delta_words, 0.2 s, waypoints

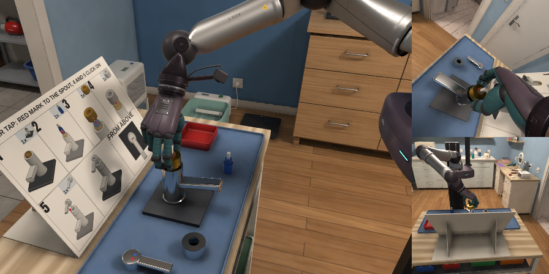R -75 474 626, 1 100 2, -32 2 -95, 45, tips 15 17 124, 24 77 125, 6 76 125, -10 40 66, -21 39 59. Base. Camera 614, 0 56 83, 100 0 0

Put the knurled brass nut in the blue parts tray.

R right 1 up 1 near 1 tipnear 1 cw 26 tipleft 1 open 1t500500500i500499500m500499500r500500499l500500500 B500500500
